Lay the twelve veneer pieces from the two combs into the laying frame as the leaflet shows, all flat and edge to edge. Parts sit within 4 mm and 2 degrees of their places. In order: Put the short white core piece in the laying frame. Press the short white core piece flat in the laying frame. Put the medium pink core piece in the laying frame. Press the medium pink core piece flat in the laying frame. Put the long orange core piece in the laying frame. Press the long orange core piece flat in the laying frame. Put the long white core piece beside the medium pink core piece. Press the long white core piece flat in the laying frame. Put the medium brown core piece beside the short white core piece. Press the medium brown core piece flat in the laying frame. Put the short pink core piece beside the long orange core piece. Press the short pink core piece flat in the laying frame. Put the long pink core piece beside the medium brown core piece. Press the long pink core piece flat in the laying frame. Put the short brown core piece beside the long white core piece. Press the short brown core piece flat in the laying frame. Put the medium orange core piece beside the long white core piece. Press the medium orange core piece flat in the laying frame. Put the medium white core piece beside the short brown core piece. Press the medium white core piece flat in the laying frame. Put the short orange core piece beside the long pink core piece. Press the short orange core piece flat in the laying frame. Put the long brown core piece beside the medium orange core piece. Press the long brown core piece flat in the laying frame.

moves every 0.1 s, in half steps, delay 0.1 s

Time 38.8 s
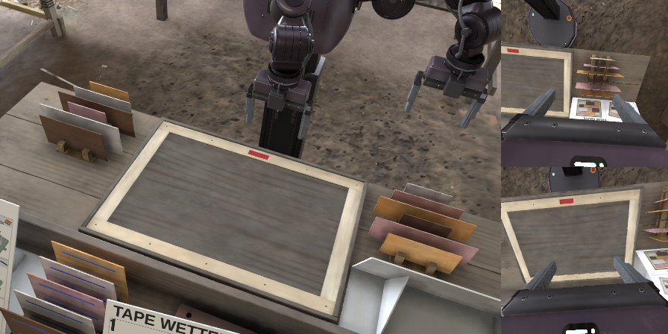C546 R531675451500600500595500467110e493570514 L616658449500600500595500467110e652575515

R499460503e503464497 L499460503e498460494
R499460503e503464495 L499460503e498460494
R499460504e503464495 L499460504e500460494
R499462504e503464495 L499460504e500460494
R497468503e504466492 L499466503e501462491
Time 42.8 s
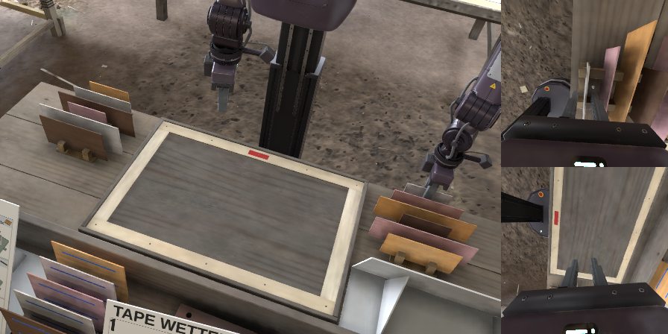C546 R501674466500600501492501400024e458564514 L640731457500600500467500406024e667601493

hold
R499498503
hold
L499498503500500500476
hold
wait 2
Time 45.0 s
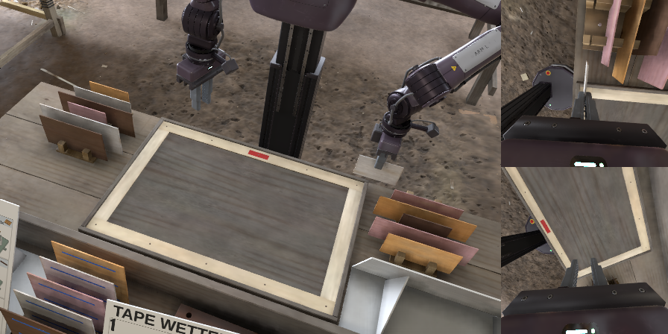C546 R487681473501600500432501427024e440576521 L601719470500600499468499405002e666633499

R472512516500536500500 L411500460487502504500e444576453
R473512513500534500500e473526515 L425504432483500506500e455540448
R473512515500534500500e470536516 L438504415479500507500e465514451
R474512517502536499500e474530517 L442502410478500510500e471500457
R474510517502536499500 L445502411478500510500e471504463
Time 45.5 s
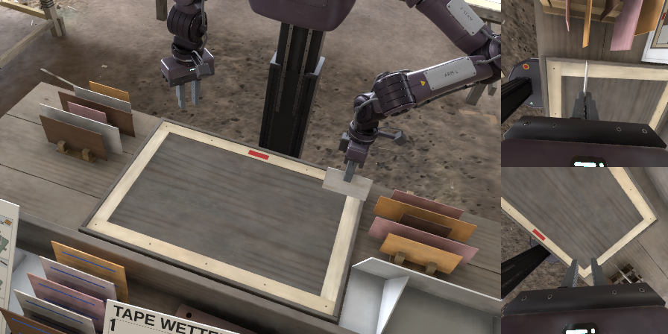C546 R480684476501600500413501451024e434582525 L582720453495599485467484407002e656644488

R475510519503536501500 L447502410475500508500e468516473
R475510519503536501500 L444500409475500508500
R474512517502534499500 L444500409478500510500
R473512515502534499500 L444502409478500510500e465532489
R473512515502536499500 L444502409477500508500
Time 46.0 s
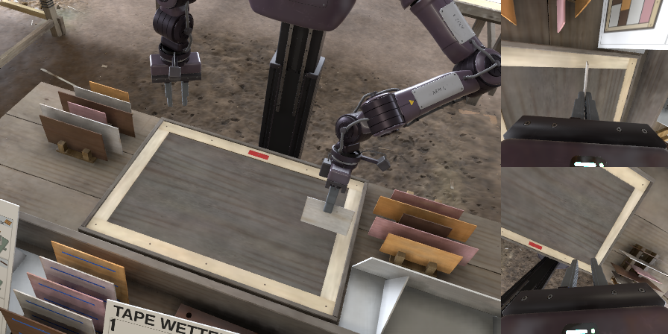C546 R472688481502600502401502487024e428587531 L565721425487592463469461413002e644650479

R474510517504536499500 L447500412477500508500
R474510517504536499500 L452498419480500509500
R476512516502536499500 L459500429484500508500
R476512516502534499500 L467506439489500504500
R476510516502534499500e490508520 L473514452491500503500
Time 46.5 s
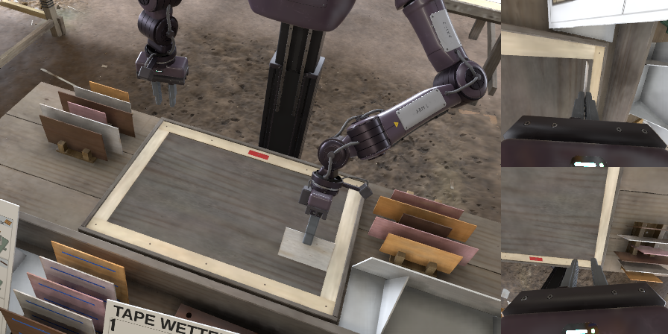C546 R465691485504600504402503522024e424591538 L552722404483585450471447420002e634654474

R475510515501536497500e491508522 L485524469
R475510515501536497500 L495532485
R476512516503534497500e489524523 L500532494
R478510516501532497500e491528522 L501528497
R487506511500520500500e492520515 L502516499
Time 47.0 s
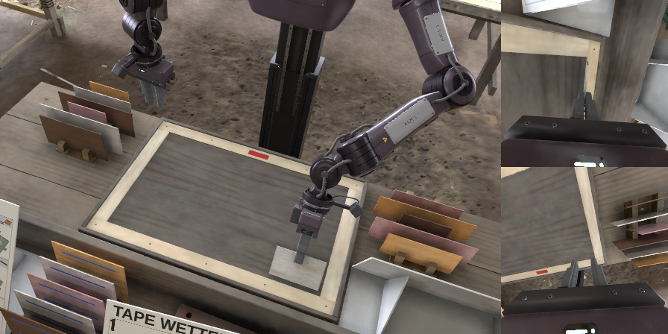C546 R458695488508600504415505553024e421596546 L549730398482583448472444422002e629656473

hold
hold
R503498501500500500500
R503498501
hold
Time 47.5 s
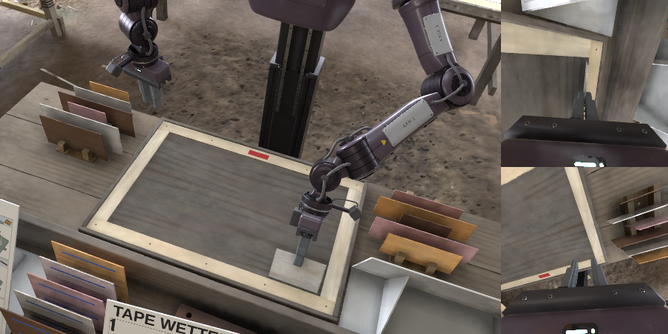C546 R457695489508600504417505555024e420598547 L549731398482583448472444422002e629656474

R503498501 L503498503
R506496500 L505500503
L504500501
R504498501
hold
hold
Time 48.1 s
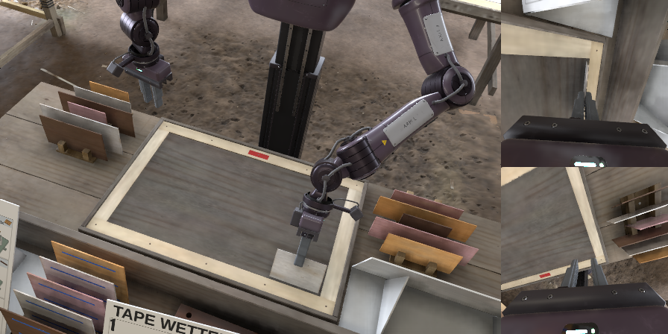C546 R458695488508600504417505555024e420597546 L550731398482583448472444422002e629656474

L501498502498500501522
hold
L503498503500500500500
L503498501
hold
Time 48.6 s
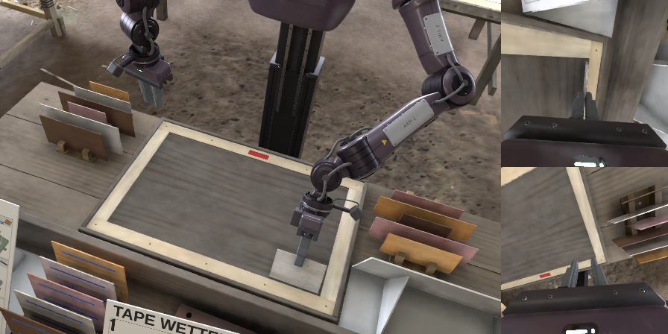C546 R458695488508600504417505555024e420597546 L550731398482583447472444422017e630656474

hold
R499500503500502500500
R492504507502514499500 L503502508496500501500
R481508513501528497500 L505506515491500503500
R476510516501534497500 L508510518487500504500
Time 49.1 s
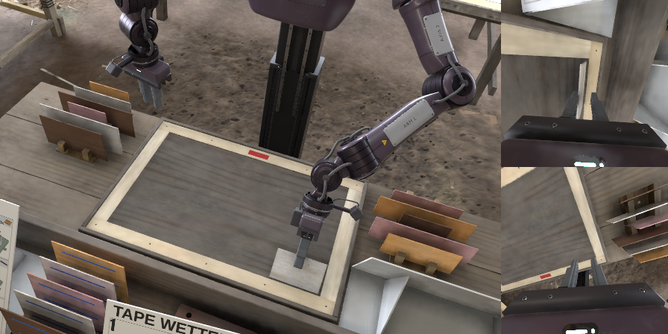C546 R456696489509600504421505561024e420599549 L550732399481582446473442423024e632656475

R476510516501536497500 L508510523487500504500
R475510515501536497500 L507514521491500505500
R475512513499536498500 L508516518
R477512512499536498500 L507516515
R477510514501536497500 L504514511
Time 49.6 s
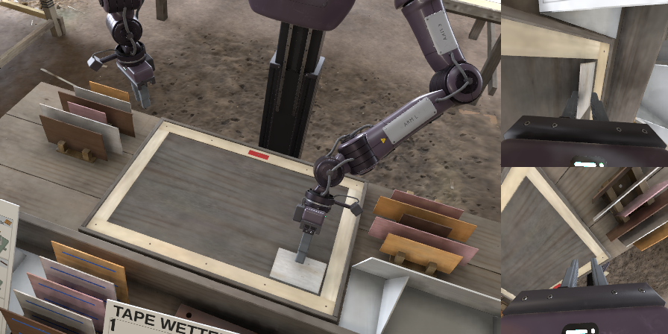C546 R449699493512599501447506585024e418603558 L552736404479577439475436428024e636656478

R475510515501534497500 L507506521
R475510515499534498500 L510500530
R477510514499536496500 L503498501
R477510514499536496500 L490496463
R475512513499536498500 L487502462
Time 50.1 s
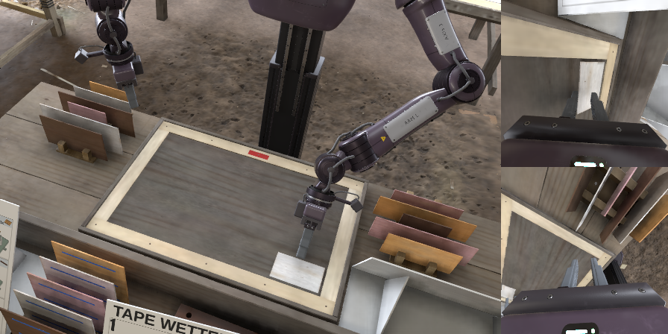C546 R442702496515599496479507598024e418607567 L552737406479576439475435428024e635657478

R475512513499536498500 L494512483
R477510514499534498500 L506508494
R477510514499534498500 L516502499
R475510513497536499500 L524502496
R477510512497534499500 L521504493
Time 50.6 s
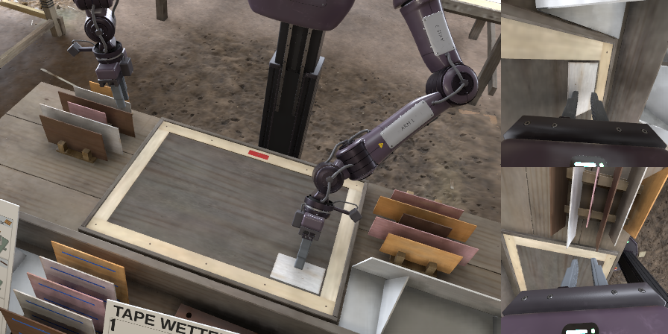C546 R434706499515598490513508599024e419610576 L552738401478576439475436428023e634657478

R479510511499528498500 L512504485
R479508511499520498500 L505504477
R487504506498512501500 L502504480
hold
R503498501500500500500 L503502495
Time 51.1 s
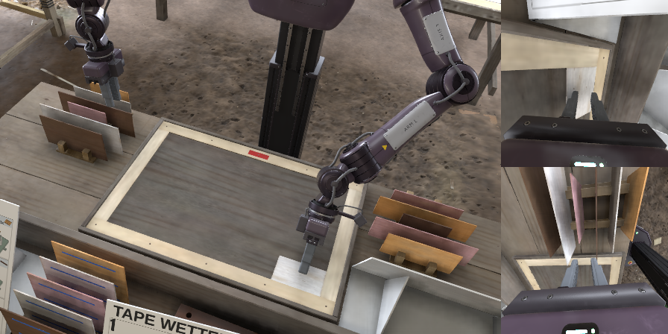C546 R429708502514598486533509594024e420612580 L554738398478577440474436428024e633657477

hold
R502500499 L503500497
L504480499
L506458506
L520446535508500499500
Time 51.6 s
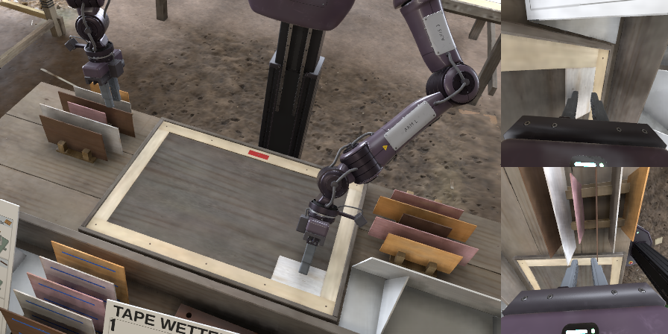C546 R429709501514598486533509594024e420612580 L554735398479577440474436428024e635656477

L539450567519502500500e552466510
L552462586525504500500
L561474594530504501500
L563482595532504500500
L565482594534504499500
